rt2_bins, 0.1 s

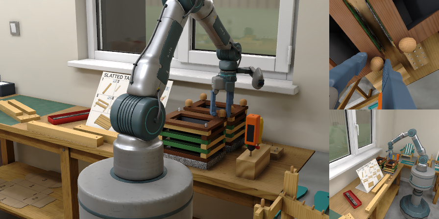R 524 -217 186, -1 0 -100, 34 -94 0, 43. Base. Camera -1107 -351 647, 94 22 -27, 23 -97 0

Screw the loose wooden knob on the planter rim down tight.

0 130 130 128 129 127 173 132 128 128 128
